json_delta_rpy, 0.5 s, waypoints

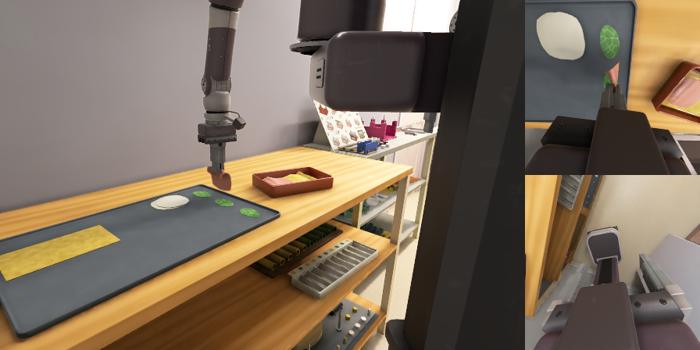R 322 -139 1098, 0 0 -100, 0 -100 0, 94. L 404 433 963, -1 0 -100, 65 -76 -1, 3. Base. Camera -437 267 1195, 96 5 -29, 5 -100 2

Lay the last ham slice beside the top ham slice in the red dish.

{"right": {"position": {"x": -0.1, "y": 0.0, "z": -0.1}, "rotation": {"roll": 0.1, "pitch": -0.1, "yaw": 0.0}}, "left": {"position": {"x": 112.3, "y": -167.8, "z": 9.0}, "rotation": {"roll": -0.2, "pitch": -0.3, "yaw": -7.7}}}
